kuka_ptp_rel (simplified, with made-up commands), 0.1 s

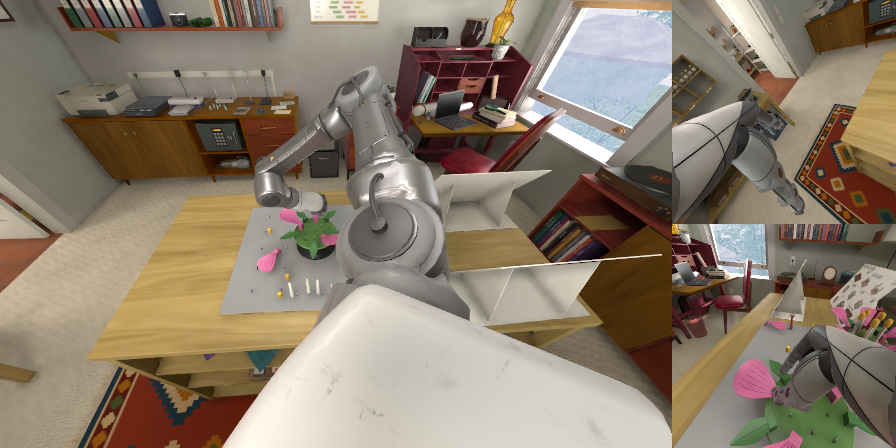R joints 71 85 -102 99 -110 95 18, 422 -604 154, 21 -47 -86, -90 -43 1, 12, tips 15 31 134, 16 70 135, 7 48 78, -11 44 71. L joints 78 65 -45 129 73 -99 76, 587 191 483, 0 0 -100, -100 0 0, 104, tips 9 10 133, 25 -112 135, 6 -113 135, -11 -113 131. Torso joints 836. Base. Head -65 45. Camera 90 -75 697, 30 -64 -71, -90 -43 0

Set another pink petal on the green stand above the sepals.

R: PTP_REL {A1 -0.03, A2 0.06, A3 -0.01, A4 -0.03, A5 -0.02, A6 -0.10, A7 -0.07}
R: GRIP(11.5)
L: PTP_REL {A1 0.11, A2 -0.07, A3 -0.02, A4 0.08, A5 0.03, A6 -0.12, A7 0.14}
SET_base({forward -1.5, left -1.5, turn_left -0.21})
